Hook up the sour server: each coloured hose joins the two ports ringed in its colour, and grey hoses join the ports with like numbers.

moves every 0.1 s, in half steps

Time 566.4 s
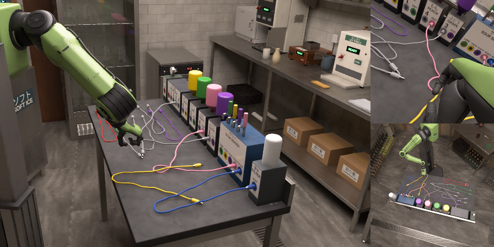C525 R452683575488599506590508544007t517531607i518563608m506543574r490540566e456603496

R535504475496472499500
R533506476492468502500
R529512481490468501500
R527518489492470502500
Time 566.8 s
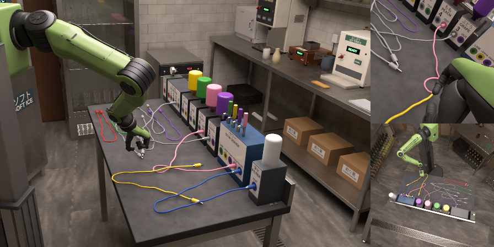C525 R459686570487599497577512563007t517531607i518563608m506543574r490540566e469586504

R524522497499472509500
R521526502504476515500
R518524502507480519500
R516520501510482521500
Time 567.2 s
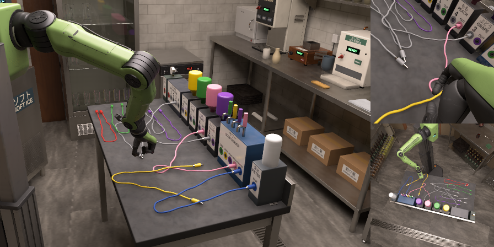C525 R463691570476597498563518576007t517531607i518563608m506543574r490540566e472582508

R516514498510482521500
R515508496513482520500
R514504493513482520500
R513498487512482522500
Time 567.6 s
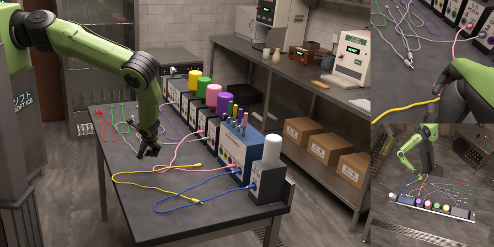C525 R466692568461592502549519585007t517531607i518563608m506543574r490540566e471582508

R515492484512482522500
R515486481513482520500
R515482477514482519500
R518478469515480517500
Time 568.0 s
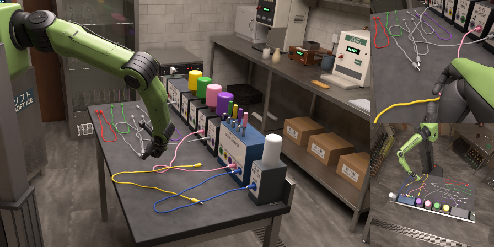C525 R469689564447585504533517593007t517531607i518563608m506543574r490540566e471582508

R524476461516478513500
R530476455514478507500
R535484451513476494500
R538498451512476482500
